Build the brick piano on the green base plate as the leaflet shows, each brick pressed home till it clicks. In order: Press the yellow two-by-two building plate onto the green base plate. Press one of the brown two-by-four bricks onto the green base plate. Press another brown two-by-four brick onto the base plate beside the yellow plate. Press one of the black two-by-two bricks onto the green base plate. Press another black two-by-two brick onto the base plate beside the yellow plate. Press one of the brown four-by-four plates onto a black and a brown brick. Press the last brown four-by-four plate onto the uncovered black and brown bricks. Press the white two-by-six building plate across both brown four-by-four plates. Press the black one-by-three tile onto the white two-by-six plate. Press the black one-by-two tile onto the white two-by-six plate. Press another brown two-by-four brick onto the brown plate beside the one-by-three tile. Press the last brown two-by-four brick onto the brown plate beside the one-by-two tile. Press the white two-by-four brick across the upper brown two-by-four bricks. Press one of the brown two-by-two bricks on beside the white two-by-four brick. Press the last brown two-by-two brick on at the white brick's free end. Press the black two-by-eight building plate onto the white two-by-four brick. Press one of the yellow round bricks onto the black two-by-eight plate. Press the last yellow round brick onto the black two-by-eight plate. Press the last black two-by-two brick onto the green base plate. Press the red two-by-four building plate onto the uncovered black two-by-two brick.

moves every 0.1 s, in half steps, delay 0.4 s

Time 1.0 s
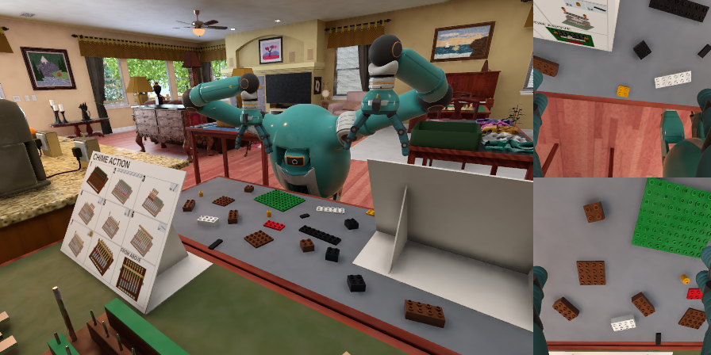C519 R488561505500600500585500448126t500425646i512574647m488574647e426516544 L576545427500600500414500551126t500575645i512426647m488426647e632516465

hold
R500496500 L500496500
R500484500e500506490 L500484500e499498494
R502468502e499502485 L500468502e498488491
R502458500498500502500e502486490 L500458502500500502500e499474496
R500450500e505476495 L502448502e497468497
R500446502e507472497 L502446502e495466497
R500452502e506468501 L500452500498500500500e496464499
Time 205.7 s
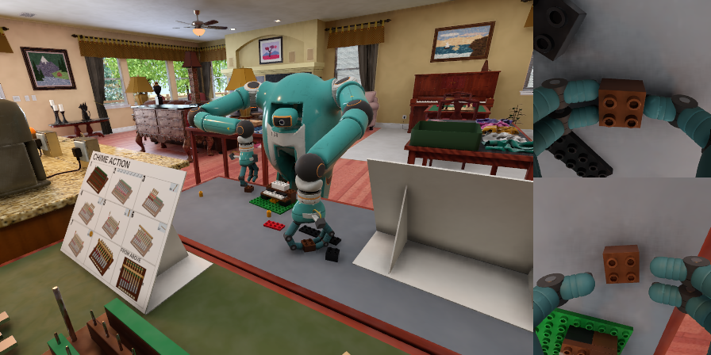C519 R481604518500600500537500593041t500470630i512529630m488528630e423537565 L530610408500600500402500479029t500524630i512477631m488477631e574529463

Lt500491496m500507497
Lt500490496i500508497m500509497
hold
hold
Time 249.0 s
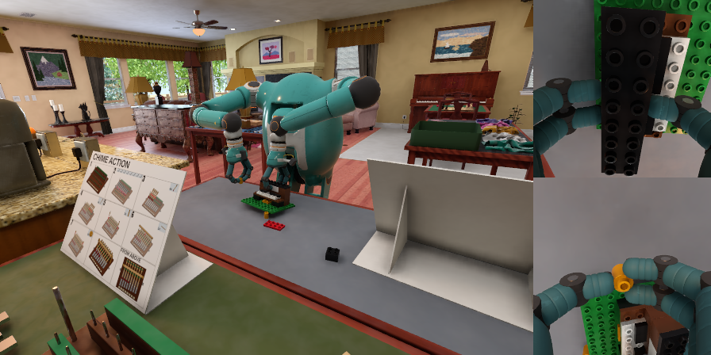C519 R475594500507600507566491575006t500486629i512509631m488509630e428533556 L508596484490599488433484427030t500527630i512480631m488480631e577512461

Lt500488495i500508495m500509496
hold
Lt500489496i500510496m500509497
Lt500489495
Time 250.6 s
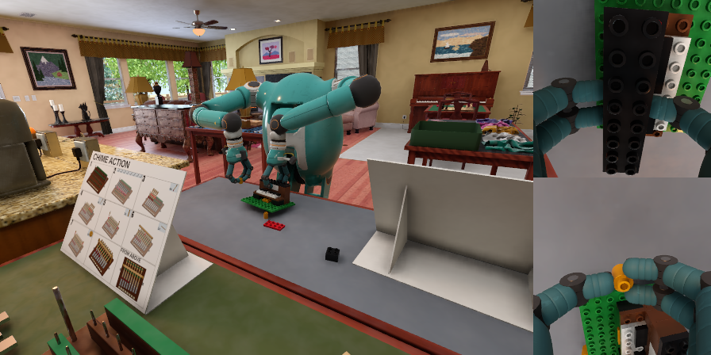C519 R475594500507600507566491575006t500486629i512509631m488509630e428533556 L509594484490599488433484427026t500525630i512482631m488481631e577510461

L511506513510500490500
L508508510512500491500e494498501
L506506508510500492500
L505504505506500493500
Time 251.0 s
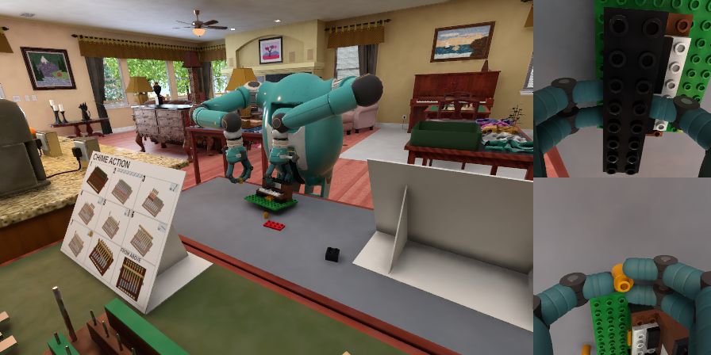C519 R475594500507600507566491575006t500486629i512509631m488509630e428533556 L512594488492599491433488427026t500525630i512482631m488481631e578510461

L503506503
L502506502
L500506500
L500504500
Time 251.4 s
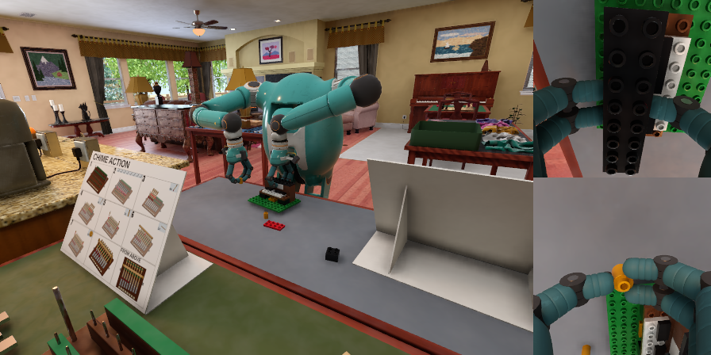C519 R475594500507600507566490575006t500486629i512509631m488509630e428533556 L514596490499600499432498426026t500525630i512482631m488481631e577511461

L500502500
hold
hold
L500502500t500494498i500505498m500505498
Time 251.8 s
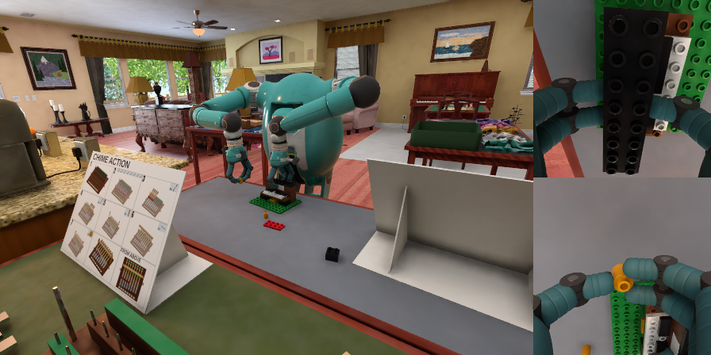C519 R475594500507600507566491575006t500486629i512509631m488509630e428533556 L514597490500600499432500426026t500525630i512482631m488481631e576512461

Lt500500501i500501500m500501500
Lt500502500i500499500m500499500
Lt500503500i500497500m500497500
Lt500503500i500496500m500496500
Lt500507501i500490500m500491500
Lt500504500i500492500
Lt500501499
L500496500
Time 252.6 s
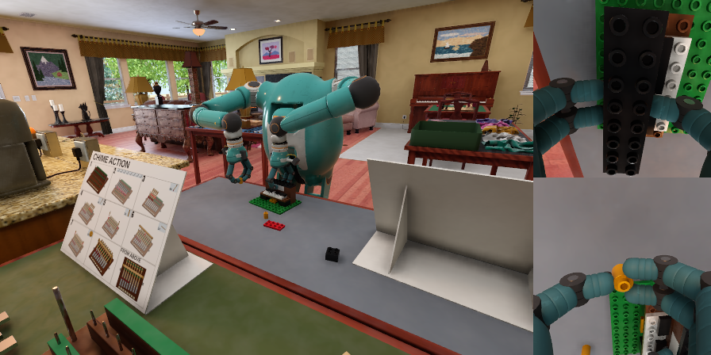C519 R475594500507600507566490575006t500486629i512509631m488509630e428533556 L514598490500600499432499426031t500528630i512479631m488479631e576512461

L500490500
L500482500t500499500
L500476500
L500472500
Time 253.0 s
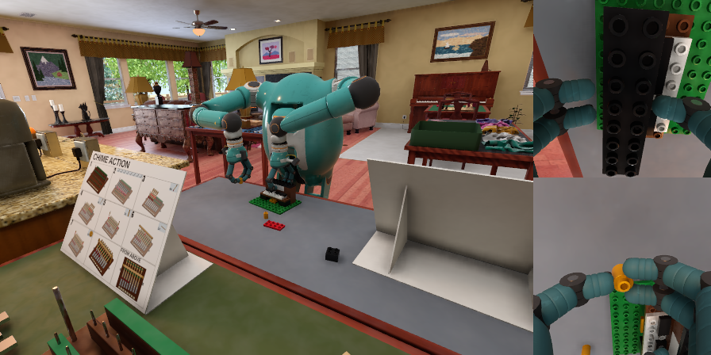C519 R475594500507600507566491575006t500486629i512509631m488509630e428533556 L514598490500600499432499426043t500531630i512471631m488471631e576512461

L500470500
L500474500
L500482500
L500490500
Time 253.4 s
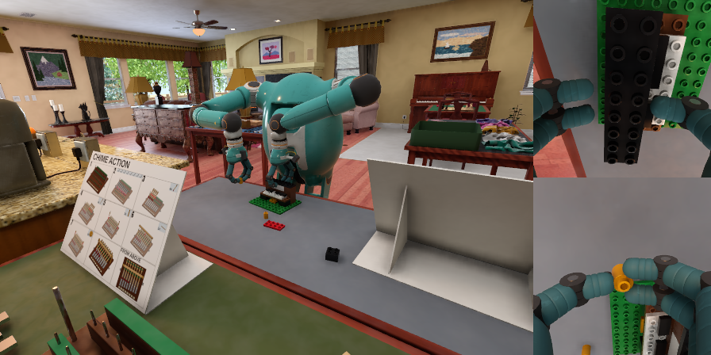C519 R475594500507600507566491575006t500486629i512509631m488509630e428533556 L514593490500600499432499426043t500530629i512471631m488471631e577509461

hold
hold
hold
L496500491500506500500t500495500i500506500m500505500
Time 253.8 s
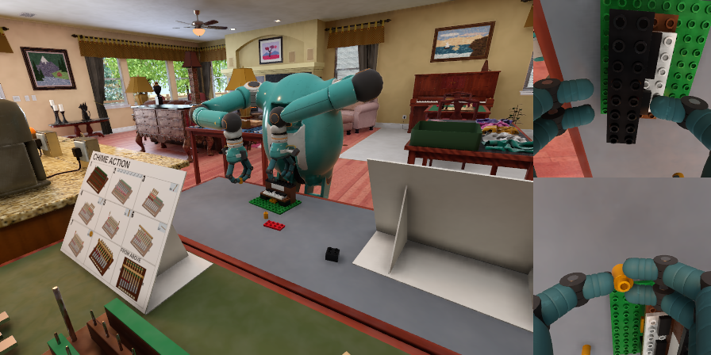C519 R474594500507600507566491575006t500486629i512509631m488509630e428533556 L514588490500600499432499426042t500530629i512471631m488471631e578506462

L490502479500512500500
L484502461502520500500t500495500m500505500
R502500500 L478504446502530500500t500501500i500501500m500501500
R510496500 L469504429500540500500t500499499i500503499m500502499
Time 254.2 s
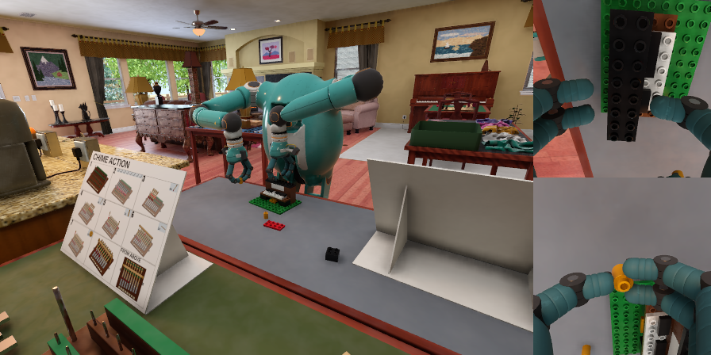C519 R475594500507600507566491575006t500486629i512509631m488509630e428533556 L514588489500600499431499428040t500529629i512472631m488472631e578506461

R523492499 L463506418500546502500t500499500i500501500m500501500
R545482500 L464510414500548502500t500498499i500503499m500503499e481508502
R567476501500502500500 L465516418500548502500t500495498i500505498m500506498
R580470500 L469522429498544502500t500499500i500499500m500500501
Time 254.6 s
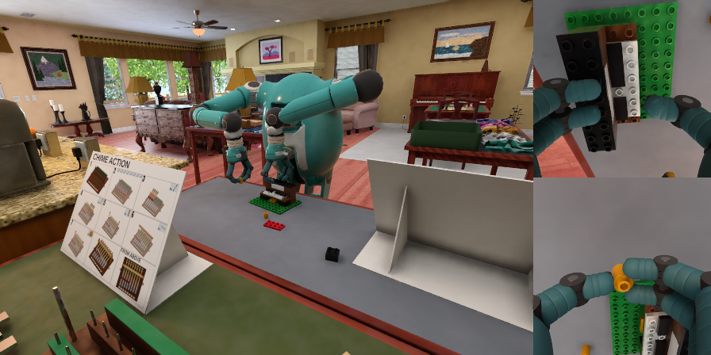C519 R475593500507600507566491575006t500486629i512509631m488509630e428533556 L509589478500600500417500444033t500526629i512477631m488476631e577508461

R586470501502502500500 L476534443498540500500m500498501
R574478500 L484542461500536502500
R553492500 L492548480500530502500t500501501m500499500
R529506500 L497538493498522502500
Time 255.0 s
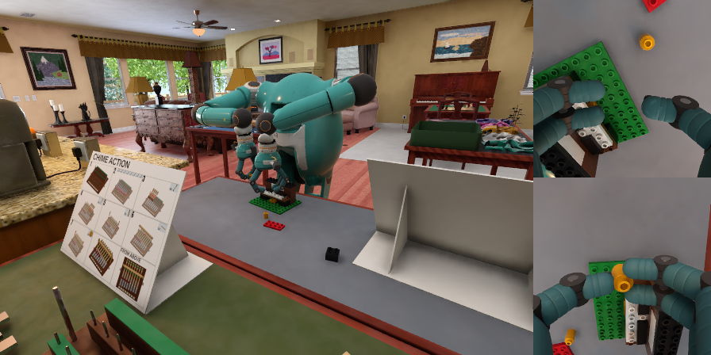C519 R489589500506600507567491574006t500486629i512509631m488509630e434532550 L502592460500600500403500476026t500522628i512480630m488480630e572511462

R510516500 L498526500498514500500
hold
R500504500 L500504500
hold
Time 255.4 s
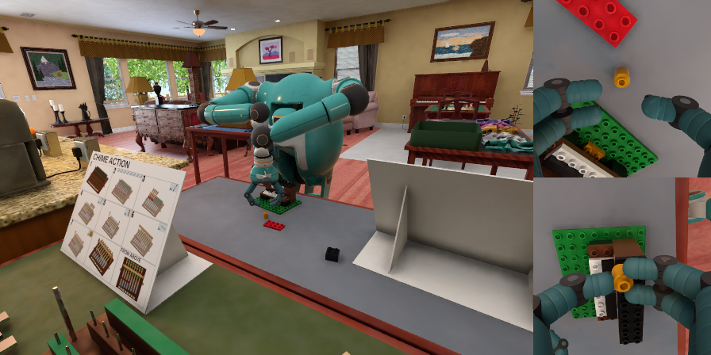C519 R501586500506600507567490574006t500486629i512509631m488509630e441531544 L500601454500600500400500499030t500524629i512477630m488477631e569518463

hold
L502504498
L503508495
L503520495
L500530498502500502500
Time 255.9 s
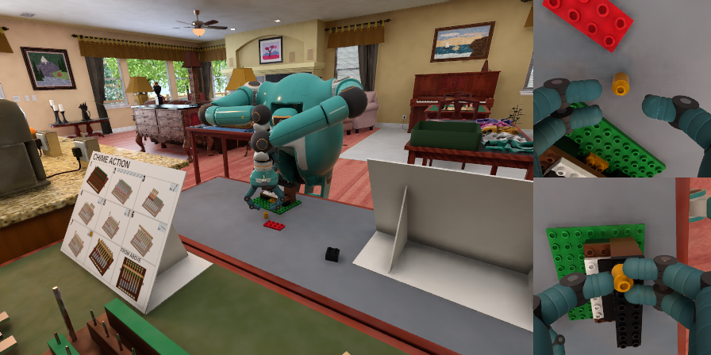C519 R501588500506600507567490574006t500486629i512509631m488509630e441532544 L500603454500600500400500502030t500524630i512477630m488477631e568519463

L500528500
L500518500
R500500500 L500510500
hold
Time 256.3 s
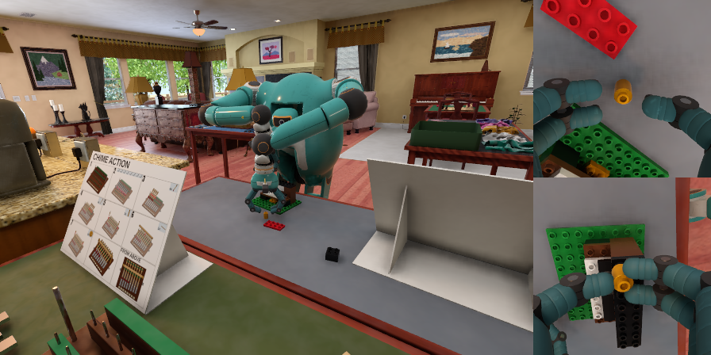C519 R501588500506600507567490574006t500486629i512509631m488509630e441532544 L500607453500600500400500501030t500524630i512477630m488477631e568521463

L500500500
Lt500495500i500504500m500504500
Lt500494500i500505500m500505500
Li500505500m500505500
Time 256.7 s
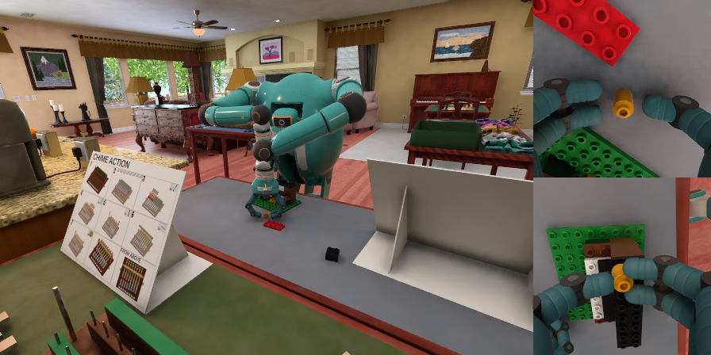C519 R501588500506600507567490574006t500486629i512509631m488509630e441532544 L500610453499600500400499501030t500524630i512477630m488477631e568523463

Lt500497500i500505500m500505500
Lt500498500i500505500m500505500
Lt500498500i500505500m500505500
Lt500497500i500505500m500505500
Lt500496500i500505500m500505500
